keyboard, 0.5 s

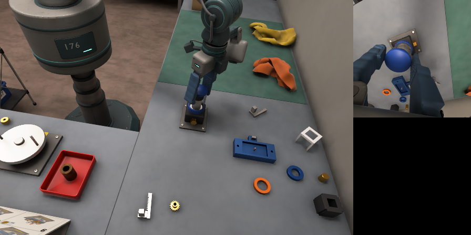R 118 475 512, 0 100 -1, 72 0 69, 59. Camera 1390, 5 77 64, 100 -6 0

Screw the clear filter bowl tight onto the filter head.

> a29 w5 q63
